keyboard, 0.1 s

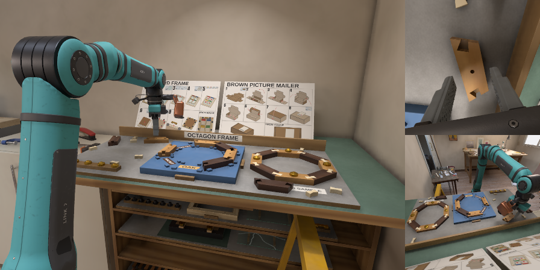R -202 277 1073, 0 100 0, -12 0 99, 47. Base. Camera 338, 0 26 96, 100 -1 0

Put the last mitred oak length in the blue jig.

> f6
